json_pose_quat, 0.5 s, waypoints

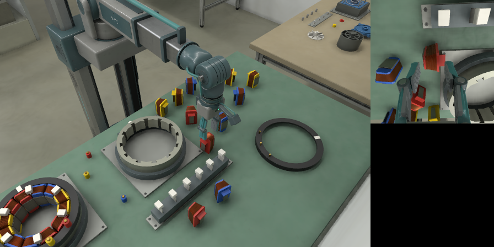R 675 -53 97, 0 0 -100, 0 -100 0, 41. Base. Camera 1067 -514 767, -51 46 -73, 69 73 -1
{"arm": {"position": [0.675, -0.053, 0.097], "rotation": [0.000, -1.000, -0.001, 0.000], "gripper": 0.041}, "base": [0.000, 0.000, 0.000]}

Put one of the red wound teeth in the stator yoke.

{"arm": {"position": [0.673, -0.052, 0.074], "rotation": [0.000, -1.000, -0.005, 0.000]}}
